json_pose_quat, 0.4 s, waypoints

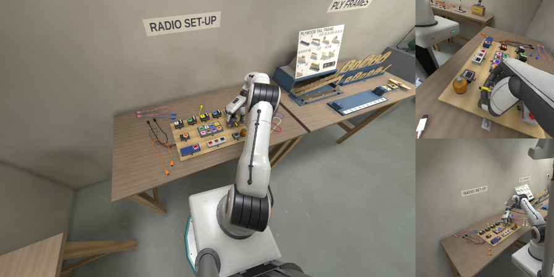R 550 -193 16, -40 -5 -92, -10 99 -1, 0, tips 25 55 154, 26 78 157, 9 64 89, -14 62 79, -31 60 72. Base. Camera 12 137 715, 57 -14 -81, -25 -97 0
{"arm": {"position": [0.550, -0.193, 0.016], "rotation": [0.205, 0.050, -0.977, 0.015], "gripper": 0.000, "thumb": [0.025, 0.055, 0.154], "index": [0.026, 0.078, 0.157], "middle": [0.009, 0.064, 0.089], "ring": [-0.014, 0.062, 0.079], "little": [-0.031, 0.060, 0.072]}, "base": [0.000, 0.000, 0.000]}

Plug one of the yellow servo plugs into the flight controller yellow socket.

{"arm": {"position": [0.550, -0.192, 0.009], "rotation": [0.206, 0.050, -0.977, 0.014], "thumb": [0.025, 0.061, 0.151], "index": [0.027, 0.072, 0.153]}}
